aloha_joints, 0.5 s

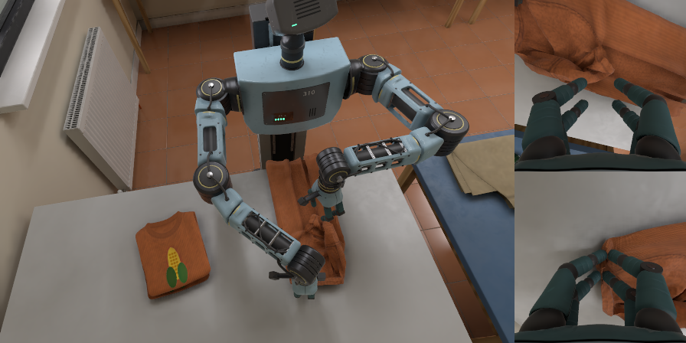R joints 83 12 -90 56 86 -83 -126, 582 -66 825, 1 3 -100, -98 17 0, 0, tips 18 2 130, 19 17 130, -19 10 132, -19 -6 132. L joints 92 26 -87 112 91 -93 104, 392 36 912, 4 1 -100, -95 -32 -4, 36, tips 18 26 131, 19 -26 131, -19 -26 131, -19 26 131. Torso joints 619. Base. Camera 760 -166 1753, -53 2 -84, 14 99 -6
[1.610, 0.462, -1.527, 1.949, 1.587, -1.626, 1.811, 0.32, 0.018, 0.026, 0.131, 0.019, -0.026, 0.131, -0.019, -0.026, 0.131, -0.019, 0.026, 0.131, 1.453, 0.206, -1.573, 0.979, 1.505, -1.456, -2.193, 0.00, 0.018, 0.002, 0.130, 0.019, 0.017, 0.130, -0.019, 0.010, 0.132, -0.019, -0.006, 0.132, 0.619, 0.000, 0.000, 0.000]

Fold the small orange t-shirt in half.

[1.586, 0.401, -1.546, 1.892, 1.588, -1.601, 2.183, 0.32, 0.018, 0.026, 0.131, 0.019, -0.026, 0.131, -0.019, -0.026, 0.131, -0.019, 0.026, 0.131, 1.455, 0.207, -1.572, 0.980, 1.507, -1.458, -2.193, 0.00, 0.019, 0.025, 0.113, 0.019, -0.020, 0.107, -0.019, -0.033, 0.099, -0.019, 0.034, 0.099, 0.618, 0.000, 0.000, 0.000]
